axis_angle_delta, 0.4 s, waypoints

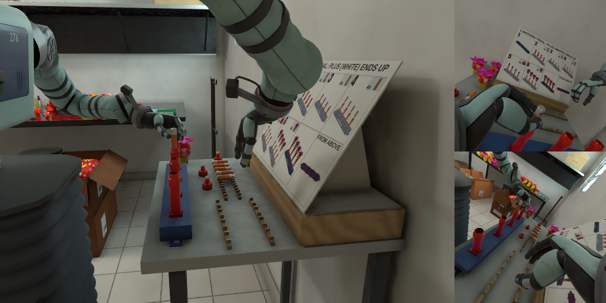R 519 -70 932, -24 1 -97, 4 100 0, 30, tips 13 18 105, 18 60 105, 4 61 105. L 389 156 927, 25 -90 -35, -96 -28 5, 10, tips 13 -26 104, 18 -49 105, 4 -49 105. Base. Camera 405 -629 1107, 14 95 -28, 99 -15 0

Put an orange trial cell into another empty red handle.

right position: 0.0 0.0 0.0; gripper: 3.0; thumb: 0.0 -0.1 0.0; index: 0.0 -0.1 0.0; middle: 0.0 0.0 0.0
left position: 0.0 0.1 -0.7; gripper: 0.0; thumb: 0.1 -0.4 -0.1; index: 0.0 0.2 0.0; middle: 0.0 0.0 0.0
base: 0.0 0.0 0.0
